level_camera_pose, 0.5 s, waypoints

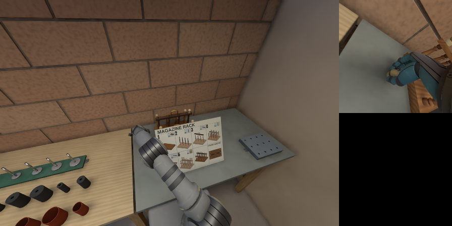R -176 702 588, 0 100 0, 24 0 97, 15, tips 13 24 105, 20 52 106, 6 53 105. Base. Camera 719, 0 61 79, 100 0 0
R456675397500600500524500597015t500500500i500500500m500500500 B500500500

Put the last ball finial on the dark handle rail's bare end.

R456675397500600500523500597000t501510497i499497498m499497499
